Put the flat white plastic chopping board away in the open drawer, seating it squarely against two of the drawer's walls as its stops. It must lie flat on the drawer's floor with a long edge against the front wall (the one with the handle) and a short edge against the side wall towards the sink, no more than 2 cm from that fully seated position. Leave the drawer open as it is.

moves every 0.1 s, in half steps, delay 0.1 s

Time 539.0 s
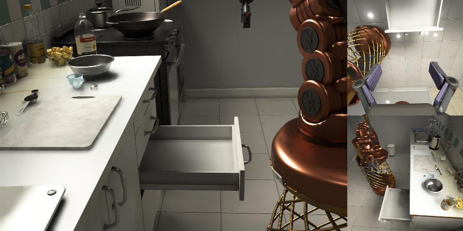C524 R560569605500600500509500600096e575488550

hold
R486500491
R461500474500504502500
R432502453502506502500
R411502436502508504497
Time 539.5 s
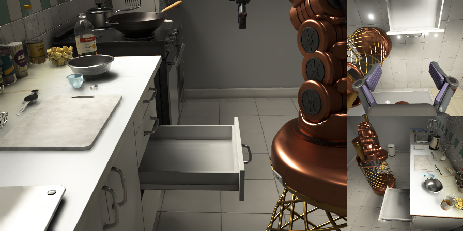C524 R555569601499600500511500599096e574488548

R397502426500508504500
R393502424500508504500
R391504424500510506500
R391502422500510506500
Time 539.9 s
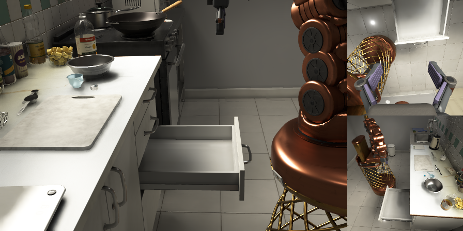C524 R533570586497600502517499599093e563484538

R391504422500510506500
R389504423500508506496
R389502423500508506500
R389504423500510506495
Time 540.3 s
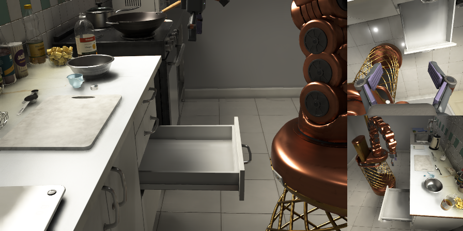C524 R511570571494600503524498597092e550482527

R391504424500510506500
R391504424500508506500
R389504425500508506500
R389502423500510506500
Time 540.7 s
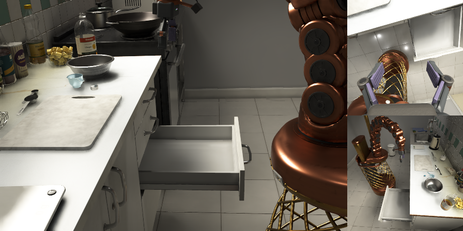C524 R488571555492600505530498595088e535483516

R389502425500510506500
R391504424500508506496
R389504425500508506500
R389504423500508506496
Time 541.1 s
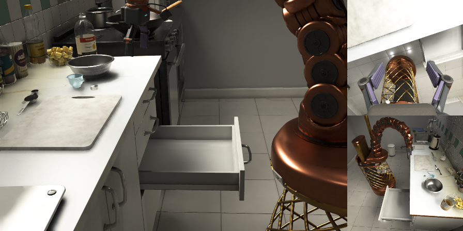C524 R465572539489599506537498593085e520487506

R391504422500508506500
R389502423500508508500
R391506424500510508500
R395504426500508506500
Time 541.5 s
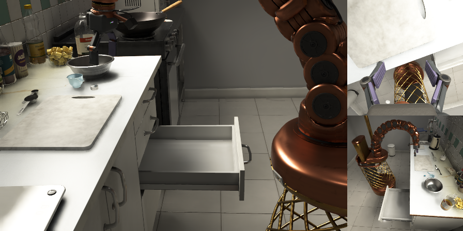C524 R442572523486599508543499590083e506494497

R399504430500508506497
R401504432500508506500e433554477
R409504438500506506500e433554475
R426506451500506506500e441550476
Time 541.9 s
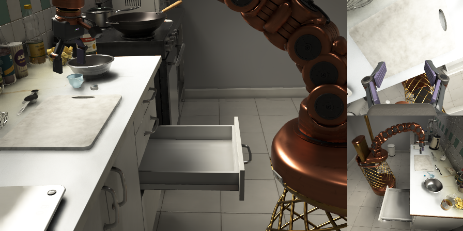C524 R422573509484598510548499587080e491504492

R449502466e457546486
R473502483500502502500
hold
hold
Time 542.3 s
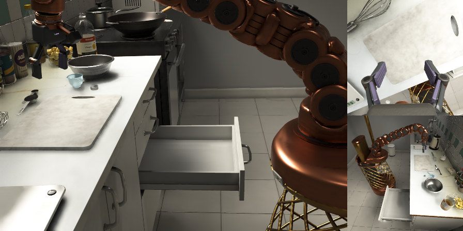C524 R412573503483598510551500586080e482514489

hold
R500500500
R500504500
R500514500e502510498
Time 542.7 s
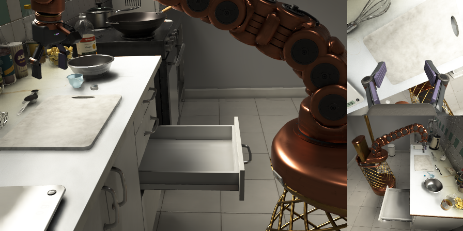C524 R412573503482598510551500586080e482514489

R500528500e500528500
R500542500e500542500
R500550500e500546500
R500556500e502546498
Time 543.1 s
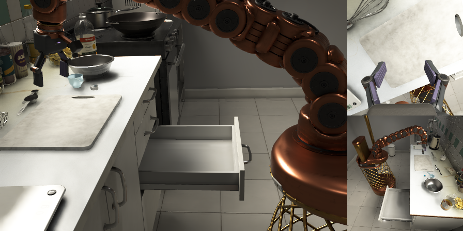C524 R412580503482598510551500586080e482519489

R500554500e502546498
R502548500e500546500
R502546500e500546500
R500548500e500546500
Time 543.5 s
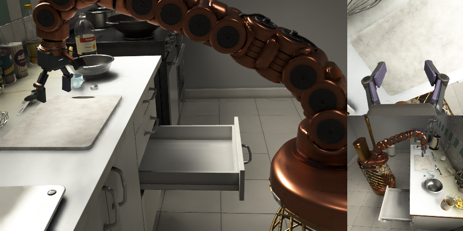C524 R412591503482598510551500586080e482529489

R500542500e500544500
R500542500e500544500
R500542500e500544500
R500544500e500544500
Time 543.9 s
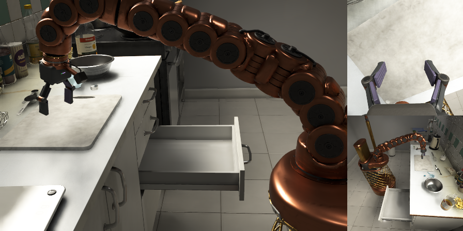C524 R412600503482598510551500586080e482538489

R502540500e500544500
R500534500e500546502
R500520500e500532502
hold
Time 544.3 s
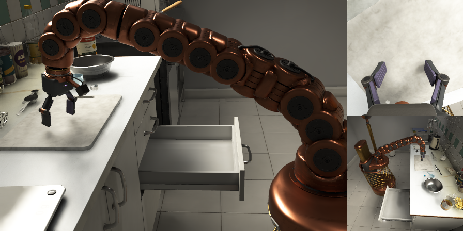C524 R413608503482598510551500586080e482547489

hold
hold
hold
R500510500
R500520500
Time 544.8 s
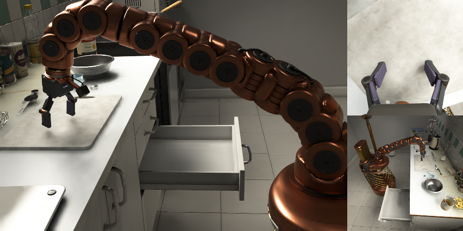C524 R413608503482598510551500586080e482549489

R500526500
R504526502
R516522503500496500500
R532522505500492498500
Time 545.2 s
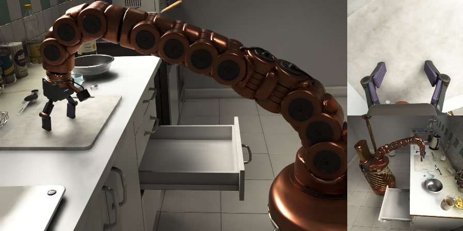C524 R412611503481598510551501586082e482549489

R554520508502488496500
R569520511502486496500
R579520515502484496495
R581520517504484496500
